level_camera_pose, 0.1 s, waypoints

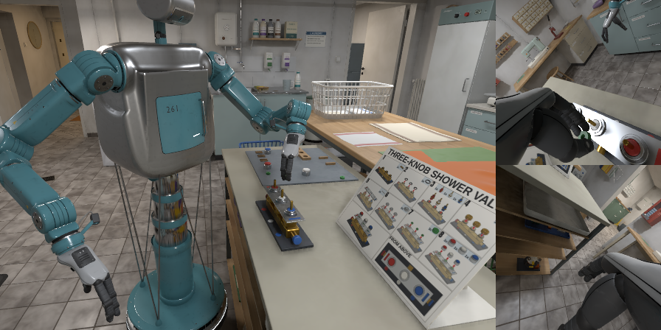R -337 539 526, 0 100 0, 80 0 -60, 96, tips 15 -12 123, 21 106 124, 4 106 125. L 131 379 893, -1 100 1, 22 0 98, 12, tips 15 -30 125, 24 -56 125, 7 -59 125. Base. Camera 1337, 0 36 93, 100 -1 0
R416635381500600500580500440096t500500500i500500500m500500500 L533595473499600501522500598012t500500500i500500500m500500500 B500500500

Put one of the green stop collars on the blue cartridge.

L534594450500600500521500598000t501492498i499503499m500503499
